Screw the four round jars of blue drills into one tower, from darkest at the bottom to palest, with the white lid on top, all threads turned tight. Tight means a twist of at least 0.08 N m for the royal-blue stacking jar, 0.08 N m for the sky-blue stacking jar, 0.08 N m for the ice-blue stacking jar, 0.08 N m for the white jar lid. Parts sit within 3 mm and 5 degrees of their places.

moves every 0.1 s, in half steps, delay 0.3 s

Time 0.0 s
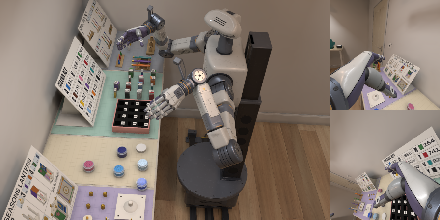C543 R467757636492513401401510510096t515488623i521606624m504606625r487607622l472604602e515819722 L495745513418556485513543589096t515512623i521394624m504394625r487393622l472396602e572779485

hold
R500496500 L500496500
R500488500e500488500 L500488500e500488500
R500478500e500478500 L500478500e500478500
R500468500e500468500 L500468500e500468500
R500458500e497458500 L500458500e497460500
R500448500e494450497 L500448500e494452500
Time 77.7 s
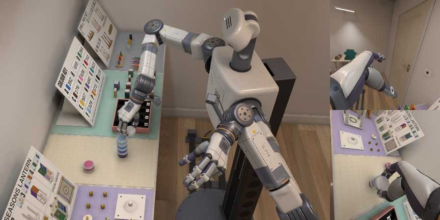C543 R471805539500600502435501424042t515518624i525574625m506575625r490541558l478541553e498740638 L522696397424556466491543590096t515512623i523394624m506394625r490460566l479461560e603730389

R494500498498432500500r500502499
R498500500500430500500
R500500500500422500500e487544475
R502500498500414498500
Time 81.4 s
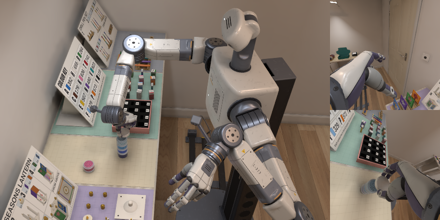C543 R466805536500600500541500591042t515518624i525574625m506575625r490543556l478542551e476728584 L512715394430568478508538592096t515512623i523394624m506394625r490460566l479461560e603741390

L445586523512518495500e485550513
L442592531514520495500e485552513
L440594543516520497500e481552515
L439596555516522497500e477552517
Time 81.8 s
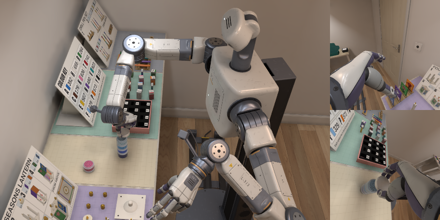C543 R466805536500600500541500591042t515518624i525574625m506575625r490543556l478542551e476728584 L502731396433573491521531593096t515512623i523394624m506394625r490460566l479461560e601751392

L440598567516524497500e475554519
L442596579516526499500e473552522
L447590591516526499500e471550522
L454584601514528499500e471544522
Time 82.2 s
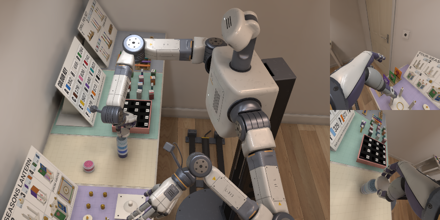C543 R466805536500600500541500591042t515518624i525574625m506575625r490543556l478542551e476728584 L489752407435575510536520591096t515512623i523394624m506394625r490460566l479461560e597761395

L458578609514530501500e471540524
L464572614514530501500e469538524
L471566622514530501500e467536524
L479558621512530501500e467532522
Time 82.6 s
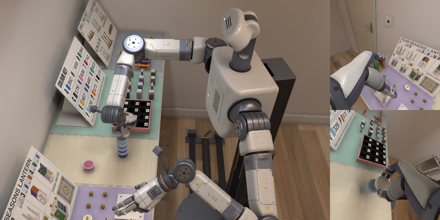C543 R466805536500600500541500591042t515518624i525574625m506575625r490543556l478542551e476728584 L479770428439574530554510584096t515512623i523394624m506394625r490460566l479461560e590772400

L487550621510530501500e467528522
Rt504535489i497482495 L494544616510528501500e469524522
L500538612510528503500e471520520
L504532606510526503500e473518518
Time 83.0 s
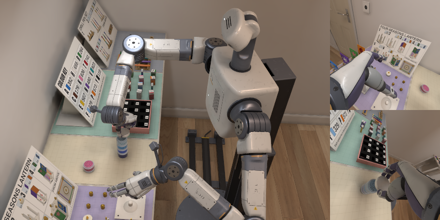C543 R466805537500600500541500591042t515518624i525574625m506575625r490543556l478542551e476728584 L473784454447569549571504570096t515512623i523394624m506394625r490460566l479461560e583780405

L509526598508524502500e473516518
L513522587506522502500e477512515
L514518577506520502500e479510513
L514514565506518502500e483508511
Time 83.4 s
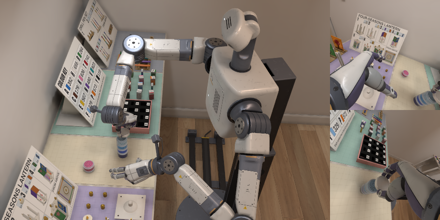C543 R466805537500600500541500591042t516518624i524574625m506574625r490543556l478542551e476729584 L474791478457564563583501555096t515512623i523394624m506394625r490460566l479461560e577785409

L511510551504514502500e484506509
L510508539502510502500e488504507
L508506528502508500500
L505502516
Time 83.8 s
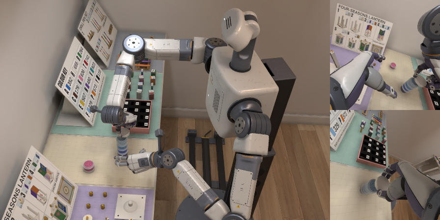C543 R466805537500600500541500591042t517518624i524574625m506574625r490543556l478542551e476729584 L477795495466561571590500543096t515512623i523394624m506394625r490460566l479461560e572787412

hold
hold
R500502500 L500504500t500499500i500501500m500501500
R492516500t502535490m500484495 L495522510t500489501i500508501m500511500
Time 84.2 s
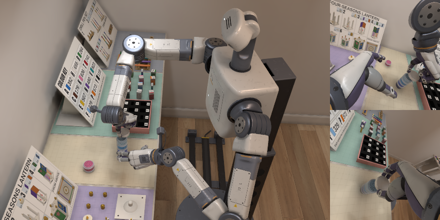C543 R466805537500600500541500591042t517518624i524574625m506574625r490543556l478542551e476729584 L478796500469560574592500539096t515512623i523394624m506394625r490460566l479461560e570788414

R484530501e499514486 L489544523
R486534501e499512488 L486564535t500493501i501507501m500505500e504534540
R492528500 L484574539t500498501m500501500e505534548
R498520500 L484576539t500491501i500506501m500505500r500500498l500500498e505534550
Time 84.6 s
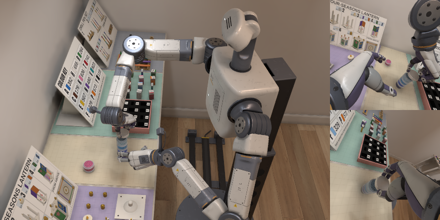C543 R465807537500600500541500591042t516518624i524574625m506574625r490543556l478542551e476729584 L478798501469560574592500539091t515506624i523400625m506400625r490460566l479461560e570789415

R500516500 L486580541t500497500i500501500m500502500r500500499l500500499e503536550
R500508500t501535489 L484578541t500493500i500502500m500504500r500500498l500500498e501534552
R500510498500508500500 L482578543t500505499i500498499m500498500r500500501l500500501e499532556
R500510498498546500500 L478574545e495530558
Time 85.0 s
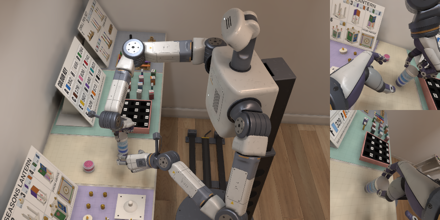C543 R463812537500600500541500591042t516518625i524574625m506574625r490543556l478542551e476732582 L475812508469560574592500539080t515500625i524405626m506405625r490460566l479461560e571796424

R500510496498588500500 L477568549e491528563
R498512498498610500500 L473562558e486526569
R498512498498614500500 L471552564e482522573
R498512498498614500500 L475534555e481516563
